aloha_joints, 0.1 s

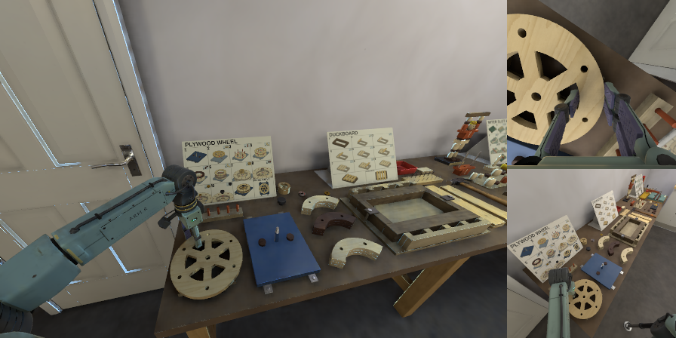R joints -68 98 83 111 -100 -94 17, 675 96 34, 0 0 -100, 87 50 0, 41. Torso joints 578. Base. Camera 245 -19 534, 85 -19 -49, -21 -98 0
[-1.189, 1.702, 1.444, 1.931, -1.742, -1.643, 0.289, 0.34, 0.578, 0.000, 0.000, 0.000]

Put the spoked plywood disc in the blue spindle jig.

[-1.188, 1.709, 1.433, 1.926, -1.751, -1.651, 0.291, 0.26, 0.579, 0.000, 0.000, 0.000]
